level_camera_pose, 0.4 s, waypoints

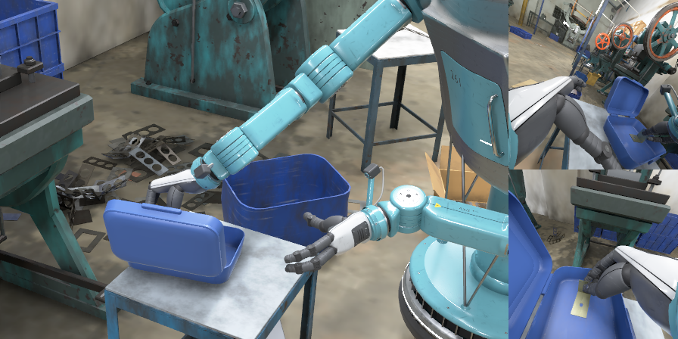R -164 761 1126, -29 86 -42, -82 0 57, 0, tips 15 37 125, 22 51 125, 5 54 126. L 94 711 1038, -93 29 22, 25 6 97, 96, tips 15 36 106, 21 -130 107, 4 -130 108. Camera 1257, 2 48 88, 100 -4 0
R459690531471586458418500557000t500500500i500500500m500500500 L523678510407529522525506597096t500500500i500500500m500500500

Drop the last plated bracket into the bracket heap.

R459689531472586458418500557000t501515494i499490496m500497498 L523678509t500500499m500499501
